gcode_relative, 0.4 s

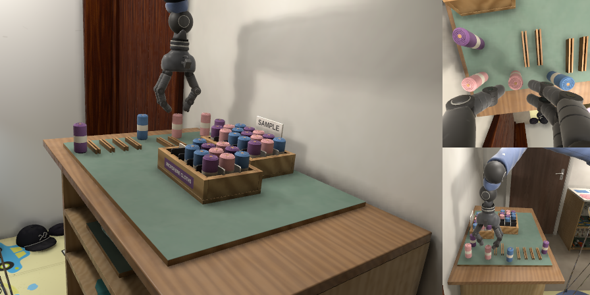R 693 289 119, 0 -1 -100, -99 -13 1, 44, tips 0 -34 176, 15 32 178, -15 32 178. Base. Camera 479 -918 339, 29 92 -28, 96 -28 8

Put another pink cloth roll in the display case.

G91 G1 X1.7 Y-1.7 Z-23.1 A0.0 B0.0 C0.0 S32.6
M100 (thumb) 0.0 5.9 0.1
M100 (index) 0.0 -7.9 0.1
M100 (middle) 0.0 -5.6 0.0
